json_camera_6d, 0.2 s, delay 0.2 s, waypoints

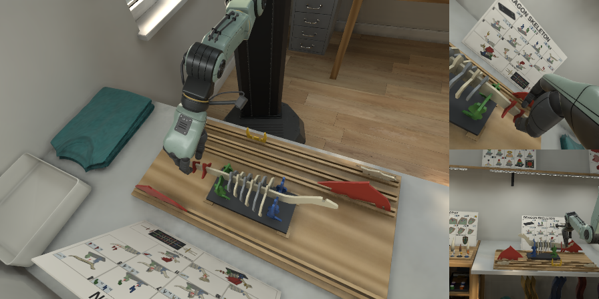R -84 34 624, 1 51 86, -50 75 -44, 14, tips 19 33 148, 20 80 150, 8 52 81, -14 49 73. Base. Camera 656, -14 -53 -84
{"arm": {"position": [-0.084, 0.034, 0.624], "rotation": [0.868, 0.424, -0.257, -0.496, 0.749, -0.440], "gripper": 0.014, "thumb": [0.019, 0.033, 0.148], "index": [0.020, 0.080, 0.150], "middle": [0.008, 0.052, 0.081], "ring": [-0.014, 0.049, 0.073]}, "base": [0.000, 0.000, 0.000]}

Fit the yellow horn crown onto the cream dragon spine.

{"arm": {"position": [-0.080, 0.010, 0.599], "rotation": [0.868, 0.424, -0.257, -0.496, 0.749, -0.440], "gripper": 0.028, "thumb": [0.020, 0.022, 0.148], "index": [0.019, 0.090, 0.150], "middle": [0.008, 0.051, 0.088], "ring": [-0.014, 0.048, 0.079]}, "base": [0.001, 0.000, 0.000]}
